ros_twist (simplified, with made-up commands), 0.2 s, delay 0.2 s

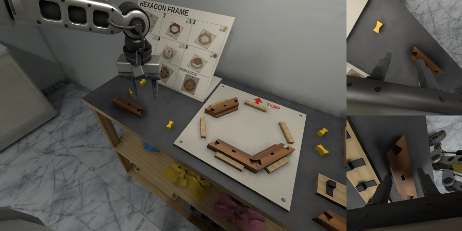R 252 -349 25, 0 0 -100, -92 39 -1, 52. L 469 200 111, 0 0 -100, -16 99 0, 52. Base. Camera 116 19 443, 65 16 -75, 25 -97 0

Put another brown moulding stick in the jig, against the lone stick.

right_twist: {linear: {x: -0.001, y: 0.000, z: 0.001}, angular: {x: 0.00, y: -0.01, z: 0.00}}
right_gripper: {position: 0.001}
left_twist: {linear: {x: 0.000, y: 0.000, z: 0.000}, angular: {x: 0.00, y: 0.00, z: 0.00}}
left_gripper: {position: 0.052}
cmd_vel: {linear: {x: 0.000, y: 0.000}, angular: {z: 0.00}}
